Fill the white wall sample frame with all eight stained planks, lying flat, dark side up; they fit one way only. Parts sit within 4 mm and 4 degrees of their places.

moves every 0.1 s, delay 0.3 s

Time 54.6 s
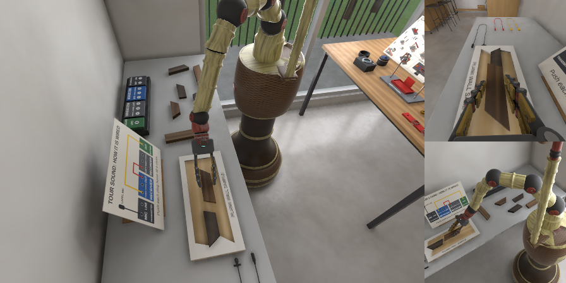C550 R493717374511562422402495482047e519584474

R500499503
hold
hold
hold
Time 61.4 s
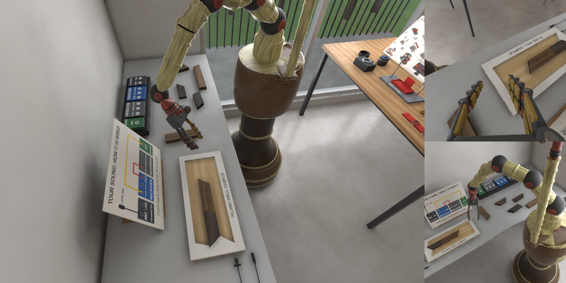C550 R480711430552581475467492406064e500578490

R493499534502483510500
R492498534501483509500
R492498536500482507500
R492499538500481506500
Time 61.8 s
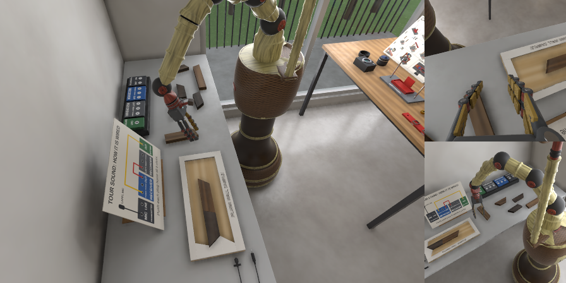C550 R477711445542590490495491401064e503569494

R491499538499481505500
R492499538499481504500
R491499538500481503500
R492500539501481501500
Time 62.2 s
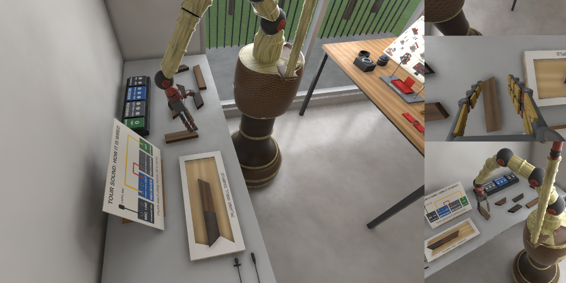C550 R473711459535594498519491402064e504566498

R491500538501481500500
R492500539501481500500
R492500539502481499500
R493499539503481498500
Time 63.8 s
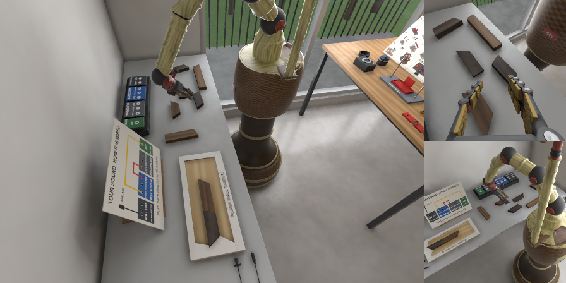C550 R459713520528577558594492466064e494574507

R493501533511483499500
R493502535509482500500
R491503537506482501500
R491505538503481501500
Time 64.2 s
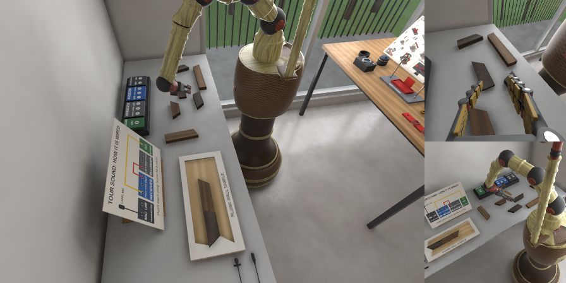C550 R456714533515565575599493486064e493578505

R492508535502482501500
R494511527501485501500
R496511518500490500500
R499506508
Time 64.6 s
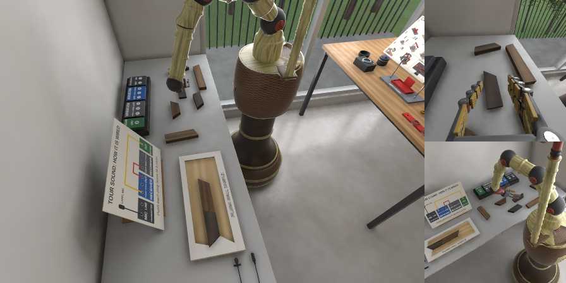C550 R453716547496560580599494510064e493578508

hold
R501499501
hold
hold
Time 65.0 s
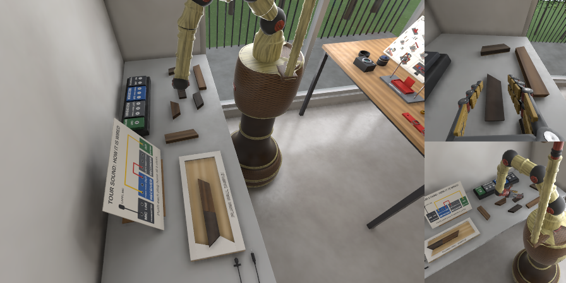C550 R451720553487560579598494521064e492580512

hold
R501498502
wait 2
R501505498500499501500
R500512495
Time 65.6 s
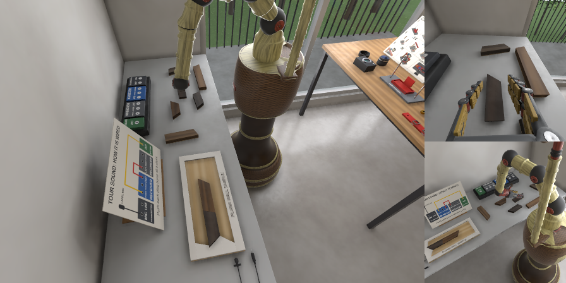C550 R451720553487560579598494521064e492580512

R501516496
R501517499
R501514501
R501510501
R501506501
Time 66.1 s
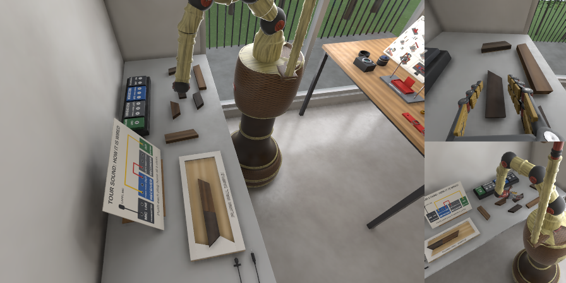C550 R451726551486559579597494522064e490586510

R501503500500499501475
R500501500
R500500501499500500500
hold
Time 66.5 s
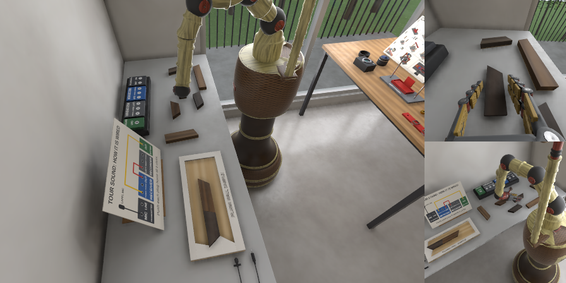C550 R451731551485559579597494522064e489590509

R501499501
hold
hold
hold
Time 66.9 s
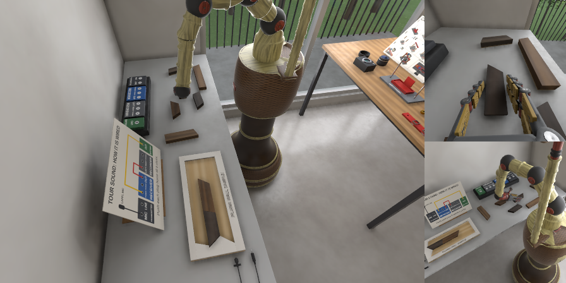C550 R451731551485560579597495522049e489590509

hold
hold
hold
hold
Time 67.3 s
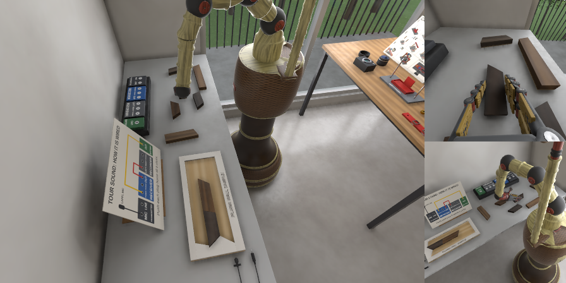C550 R451731551485560579597495522048e489590509

R501489499500501500500
R502478496500503500500
R504470487500509500500
R508469479501515500500
R509475473501519500500
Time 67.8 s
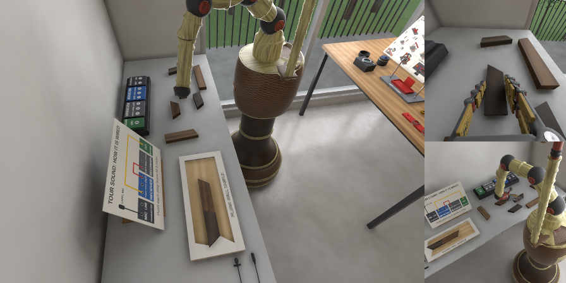C550 R451729551486560579598495522047e490586509

R509483472500520499500
R509489472500519499500
R509491472500519500500
R509492472500519500500
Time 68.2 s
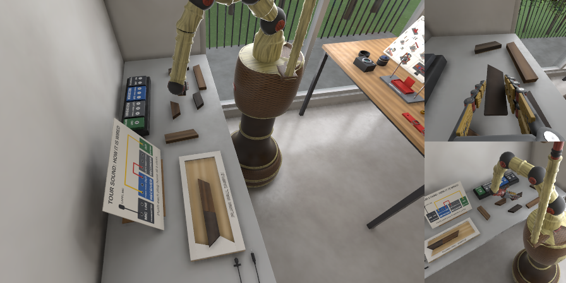C550 R454718542500560580600496503047e492581506

R509493472500519500500
R510495472500519500500
R510496472500520499500
R509496472500520499500
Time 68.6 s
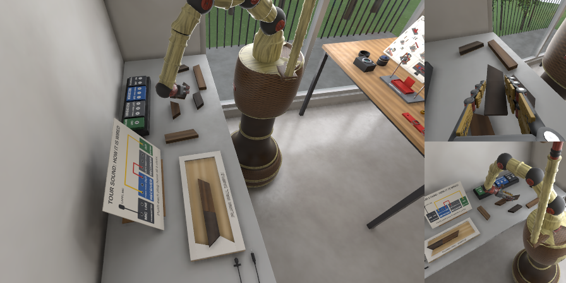C550 R457714528525560576596495472047e490585502

R509496472500519500500
R510497472500519500500
R510497472499519500500
R509498472499520500500
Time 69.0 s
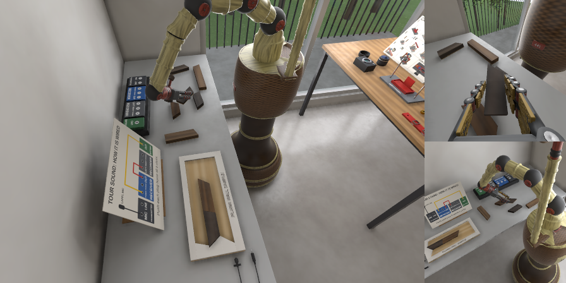C550 R461712515546559566584495446047e487590501

R509498472500520499500
R509498471500519499500
R509499471500519500500
R509499471500520500500
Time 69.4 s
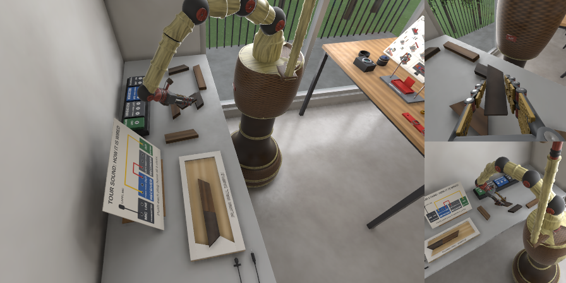C550 R464712503560560553569495427047e486593501

R509499472499520500500
R508499472499519500500
R508499472499519500500
R508499471500520500500
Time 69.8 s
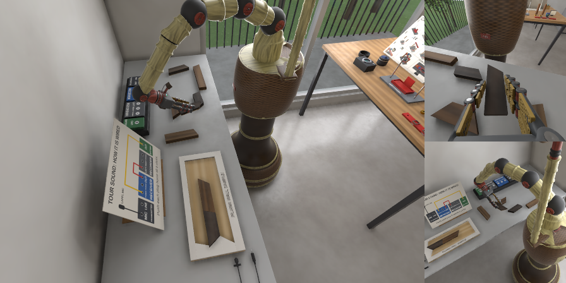C550 R467712490573559534546495411047e484597501

R508499471500520500500
R508499471499520500500
R508500471499520500500
R508500471499519499500
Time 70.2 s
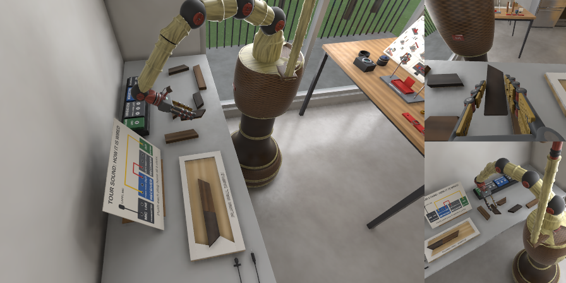C550 R470712477579560513519495402047e483597502

R509500471500519499500
R508499471500520500500
R508499471499520500500
R508500472499519500500
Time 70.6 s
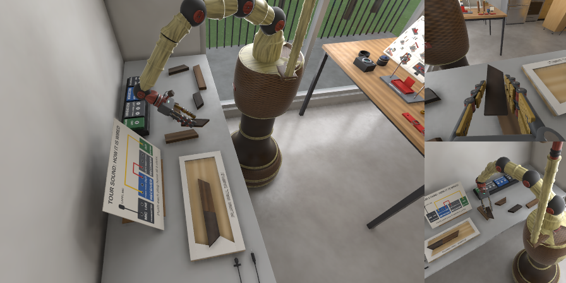C550 R474713462580559487488495401047e484595503

R508501472500519500500
R507500471500520500500
R507500471500520500500
R507500472500519500500
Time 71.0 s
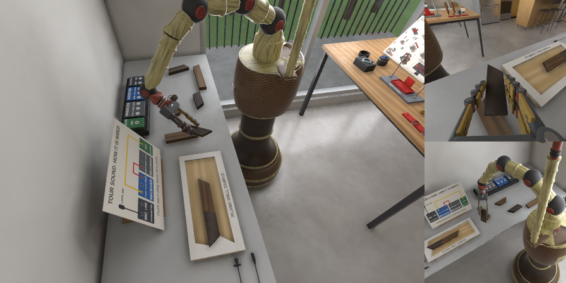C550 R477713449573559465461495408047e486590503

R507501472500519500500
R507501471499519501500
R507501472499519501500
R507501472500519500500
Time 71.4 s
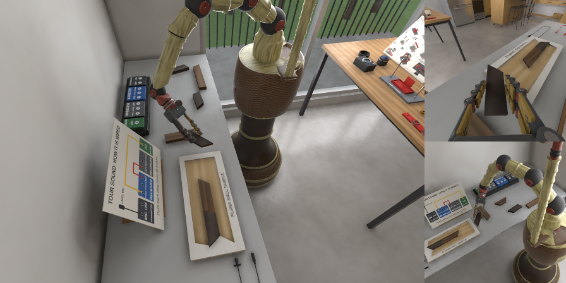C550 R479714437562559449439495421047e489587502

R507502472500520500500
R507502472500520500500
R508503473500519500500
R507504472499519500500
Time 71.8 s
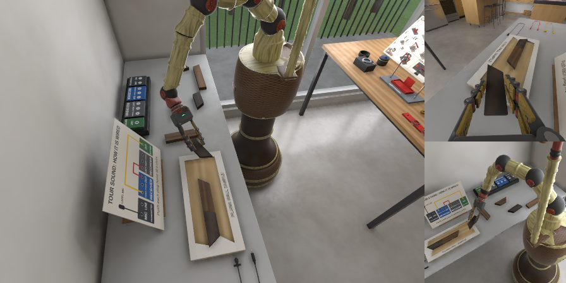C550 R482715424545559433420495441047e495583498

R507506474499518501500
R506508480500515501500
R504509486500511500500
R502505494500506500500
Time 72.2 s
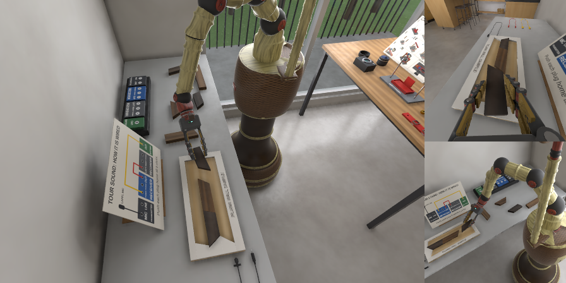C550 R484717409522559422405495469047e505582490

hold
R501498502
hold
hold
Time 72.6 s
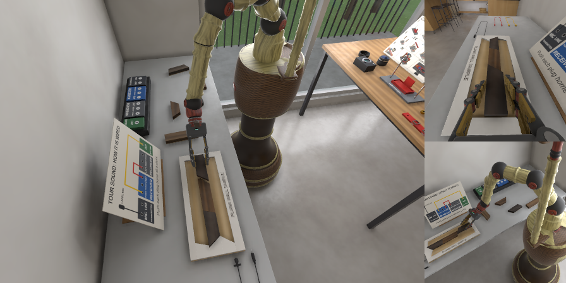C550 R486721404512559420402494481047e508583487

hold
R501498500
R501497499
hold
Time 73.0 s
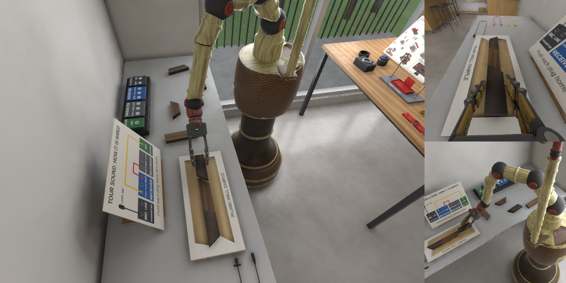C550 R486721404511559420402494482047e508583487

R501498501
Re493503495
hold
R501499501
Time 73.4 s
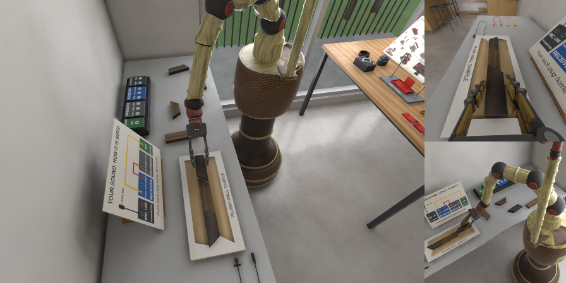C550 R486721404511559420402494482047e509583487

R503501503
R504502504499500500500
R504503503
R502503502
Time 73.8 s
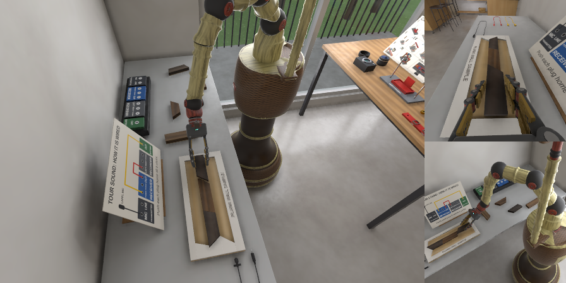C550 R486721404511559420402494482047e508583486

R501502501
R501501500
R501501500
R501501500
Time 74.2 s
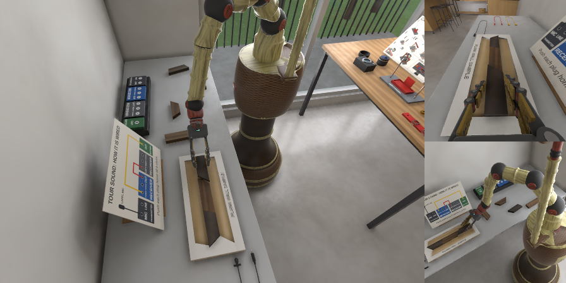C550 R487723404511559420402494482047e507585486

R501501500
R500501500
R501501501
R501500501
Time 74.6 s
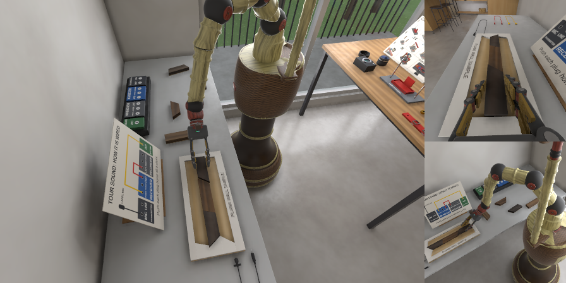C550 R487725404511559420402494482047e507587485

R501501502
R501502502
R501502502
R500501502
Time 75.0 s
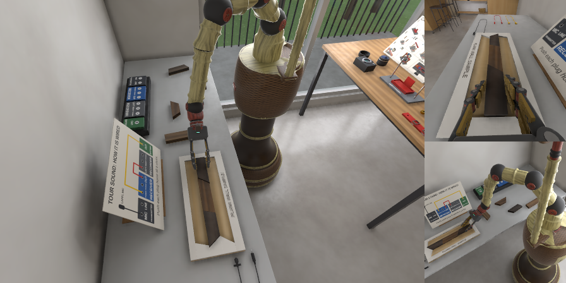C550 R487726404511559420402494482047e507588485

R501500502
R501500502
hold
hold
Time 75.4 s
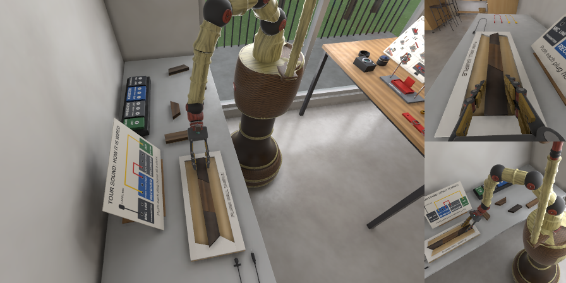C550 R487727404511559420402494482047e507589485

R501498501
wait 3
R501498501500500500510
R501499501500500500508
R501500502
hold
R501499501
hold
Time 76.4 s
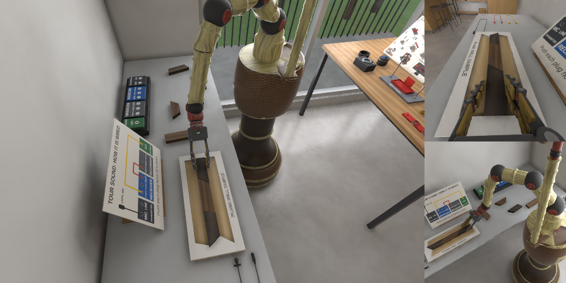C550 R487727404511559420402494482049e507589485

hold
hold
hold
hold
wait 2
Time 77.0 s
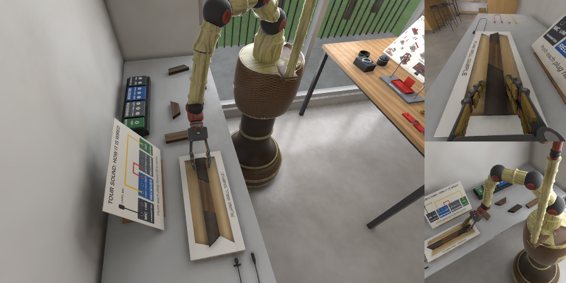C550 R487728404511559420402494482056e507589485

R501494502500501500508
R500487504
R498479512500502500500
R495474528500504500500
R492473542500507500500
R490478549500508500500
R490485552500508499500
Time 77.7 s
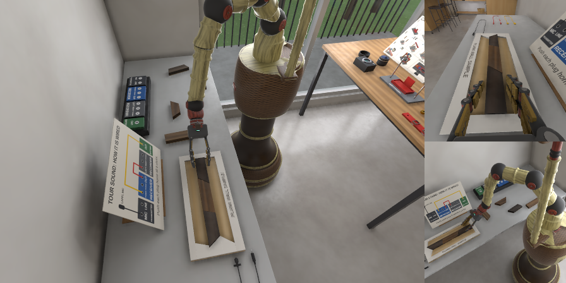C550 R486722408509559420401494485056e507581490

R489490552500509499500
R489493552500509500500
R489494553500509500500
R489495554500509499500
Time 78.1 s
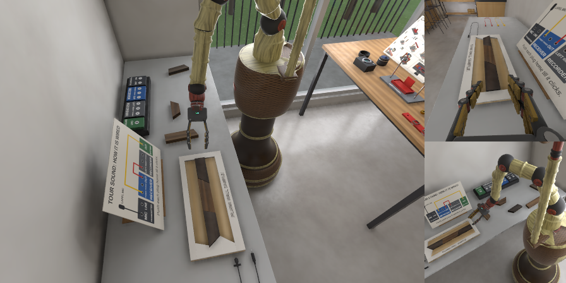C550 R481713429499559419400495497063e506572504

R489495554500509499500
R489496554500509500500
R489498554500509500500
R489498553500509500500
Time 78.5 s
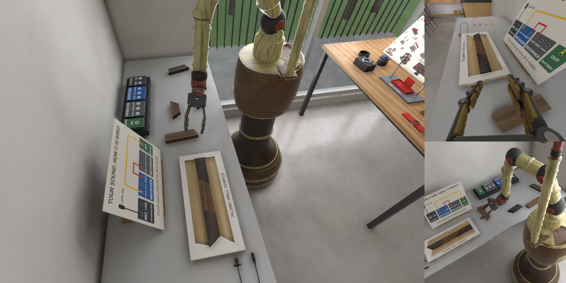C550 R477711449490559420401495509063e504569515

R489498553500509500500
R488499554500509500500
R488499554500509499500
R489499554501509499500
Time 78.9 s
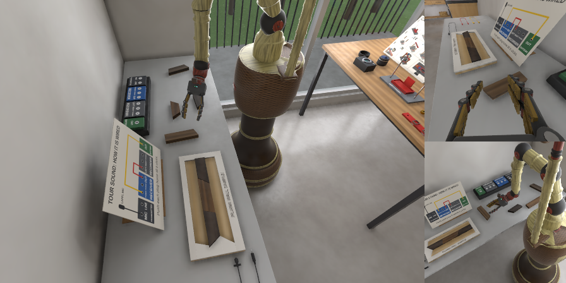C550 R472711473479558422403495523064e501567531

R489500554501510500500
R489500554500510500500
R488500554500509500500
R488500554500509500500
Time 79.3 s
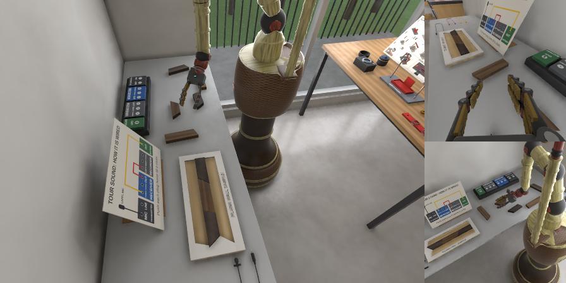C550 R467710499468559426407496537063e500566553

R488501554501509500500
R488501554501509500500
R488501554500510499500
R489501554500510499500
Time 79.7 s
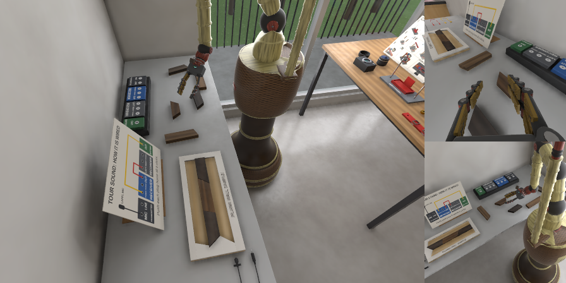C550 R462711522458558430413496550063e502567570

R489501554501509500500
R488501554501509500500
R488501553500510500500
R488502553500510500500
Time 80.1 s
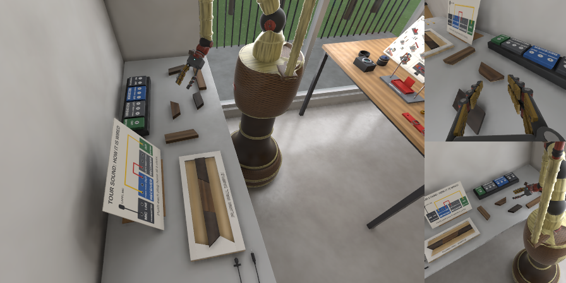C550 R457711543450558436420497560063e505568582

R489502553501509500500
R489502553501510500500
R489502552500510500500
R489503552500509500500
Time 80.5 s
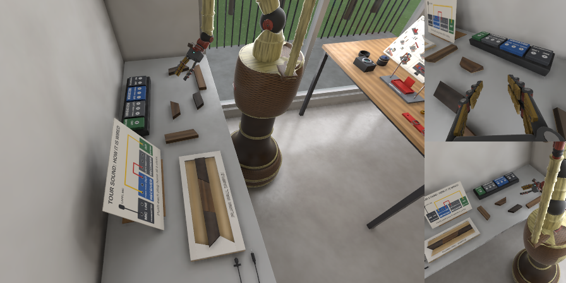C550 R452712567442558443429498570063e509570596

R489503553501509500500
R489504552501510500500
R490506552501510499500
R491508547501509500500
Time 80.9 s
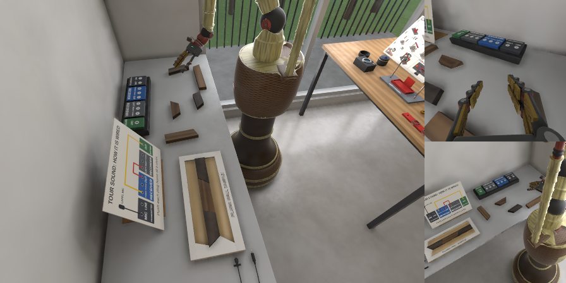C550 R447714593434558452441498580063e514574609

R493510535500507500500
R496510522500505500500
R498505509
hold
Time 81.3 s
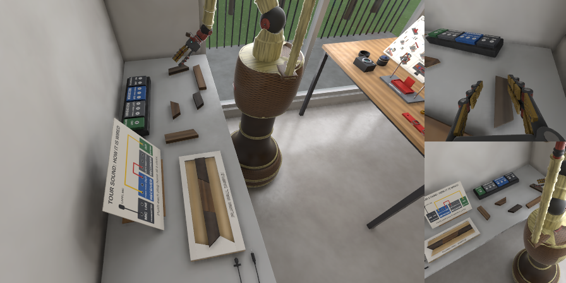C550 R442718615428558461452498587064e515580617

hold
hold
hold
hold
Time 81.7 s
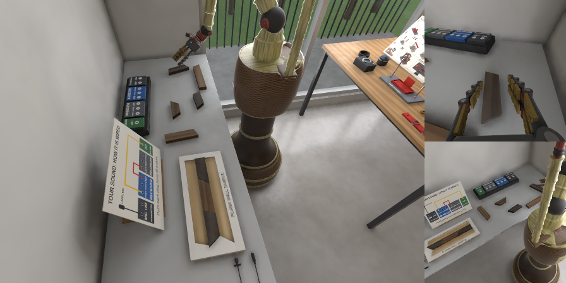C550 R441720619427558463454498589063e515582618

Re494499503
hold
hold
hold
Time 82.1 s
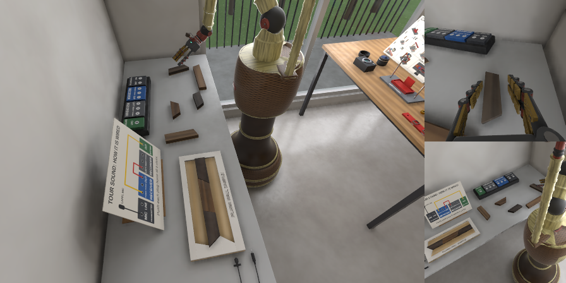C550 R441720619427558464454498589064e515581618

R502503494
R502508491
R502512492500499500500
R501512496
R502511498
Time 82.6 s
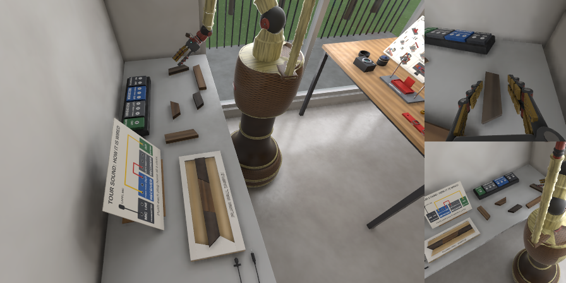C550 R441721618427558464454498589064e514582618

R501507500
R502505499
R502502499501500501475
R501500499
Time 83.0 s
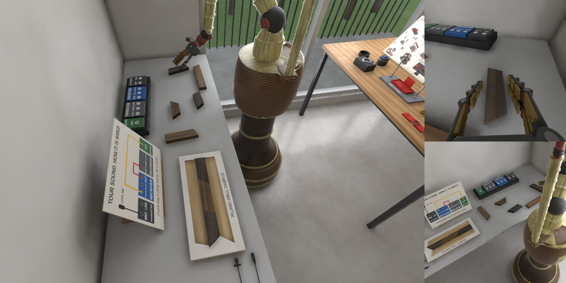C550 R441727616428558463453498588064e513587619

hold
hold
hold
hold
